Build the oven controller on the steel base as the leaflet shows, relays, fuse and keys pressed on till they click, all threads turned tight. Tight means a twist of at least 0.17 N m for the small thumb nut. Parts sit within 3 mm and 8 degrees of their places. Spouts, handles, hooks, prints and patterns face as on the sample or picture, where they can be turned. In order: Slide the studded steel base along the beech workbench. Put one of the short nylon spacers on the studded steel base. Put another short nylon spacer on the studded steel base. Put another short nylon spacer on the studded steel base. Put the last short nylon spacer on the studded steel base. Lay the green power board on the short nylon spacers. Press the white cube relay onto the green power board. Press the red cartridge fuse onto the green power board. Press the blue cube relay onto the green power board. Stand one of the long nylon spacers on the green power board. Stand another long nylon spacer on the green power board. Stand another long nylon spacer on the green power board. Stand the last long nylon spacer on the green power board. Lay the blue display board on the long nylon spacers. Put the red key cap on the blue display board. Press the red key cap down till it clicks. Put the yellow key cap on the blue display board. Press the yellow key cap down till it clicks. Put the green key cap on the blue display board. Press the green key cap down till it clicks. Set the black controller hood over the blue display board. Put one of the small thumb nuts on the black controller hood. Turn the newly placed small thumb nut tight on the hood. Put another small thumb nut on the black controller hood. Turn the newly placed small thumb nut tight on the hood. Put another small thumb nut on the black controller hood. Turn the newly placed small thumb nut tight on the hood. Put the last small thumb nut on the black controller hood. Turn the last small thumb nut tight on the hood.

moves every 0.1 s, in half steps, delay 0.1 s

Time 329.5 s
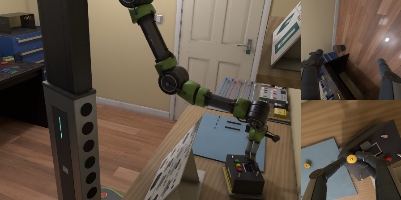C524 R611664488500600499460500408024t500480644i512520646m488521646e530592514 L346674707504574567489567427126t500575645i512426647m488426647e399606617

R498498501501372502500t500500501i500499501m500497500
R496502501503408501500t500503501i500497501m500495500
R497506503503452501500i500495500
Rt500504500i500495500m500495500
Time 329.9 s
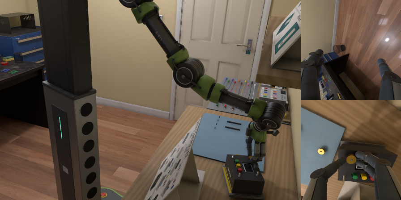C524 R611665488500600500519500402020t500481646i512518647m488518647e542582509 L346674707504574567489567427126t500575645i512426647m488426647e399606617

R498504501500504500500t500502499i500498499m500498499
R498500501500542500500t500504498i500497499m500496499
R500500500500584500500t500506497i500496498m500495498
R500500500500616500500
